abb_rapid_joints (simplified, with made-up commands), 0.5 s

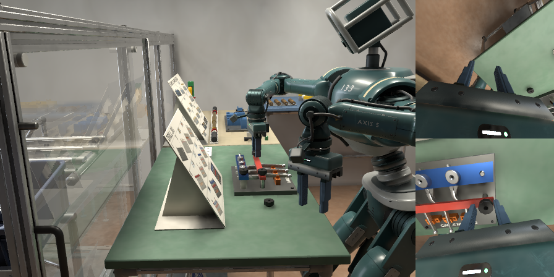R joints 93 58 -95 126 -91 88 61, 362 -213 80, 0 -1 -100, 12 -99 1, 39. L joints 82 97 -73 128 96 -96 -110, 298 403 134, 0 0 -100, 63 -78 0, 46. Torso joints 373. Base. Camera 506 1224 493, 3 -97 -24, -100 -2 -4
T_ROB_R: MoveAbsJ [92.5,57.8,-95.0,125.8,-90.8,87.6,61.0], v10, fine, tool0;
T_ROB_R: g_MoveTo 38.7;
T_ROB_L: MoveAbsJ [81.7,97.0,-73.0,127.5,96.2,-96.3,-110.0], v10, fine, tool0;
T_ROB_L: g_MoveTo 45.6;
Set_torso [373.1];
Set_base [0.0,0.0,0.0];

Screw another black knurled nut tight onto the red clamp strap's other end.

T_ROB_R: MoveAbsJ [92.0,58.2,-94.7,126.2,-91.5,87.1,-7.1], v10, fine, tool0;
T_ROB_L: MoveAbsJ [81.6,97.1,-73.2,127.6,96.0,-96.0,-110.0], v10, fine, tool0;
Set_torso [374.9];
Set_base [0.0,-0.1,0.0];
